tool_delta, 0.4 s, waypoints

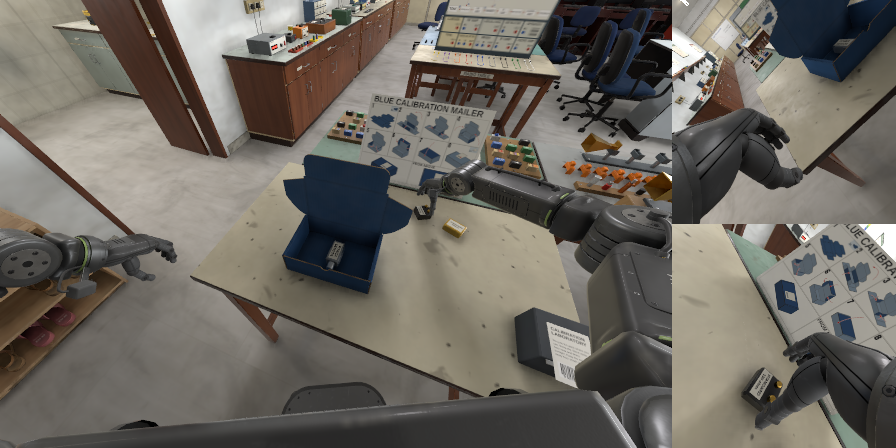R 300 526 535, 1 100 0, -16 0 99, 81, tips 13 -8 104, 18 86 105, 4 86 105, -11 86 102, -24 86 87. L -385 439 243, 0 100 0, -44 0 -90, 36, tips 13 -15 104, 18 -64 105, 3 -64 105, -10 -65 102, -23 -66 92. Base. Head -4 50. Camera 590, 0 77 64, 100 0 0

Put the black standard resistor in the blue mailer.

R495500523500500500490t500506500i500496500m500495500r500494500l500499500 L500500500499500501501t500500500i500500500m500500500r500500500l500500500 B500499500
